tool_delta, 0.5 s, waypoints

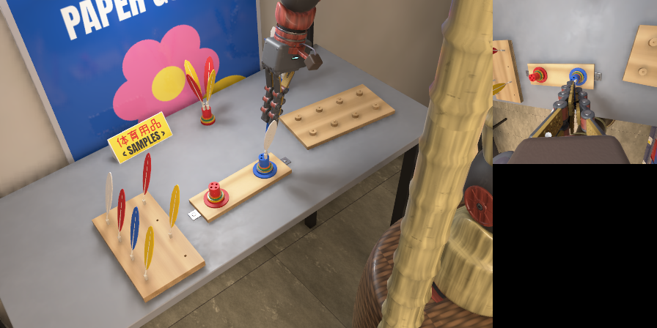R 7 717 882, -23 96 -17, 76 29 58, 0. Base. Camera 873, -5 70 72, 100 7 0

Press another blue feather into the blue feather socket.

R499500501500500500516 B500500500
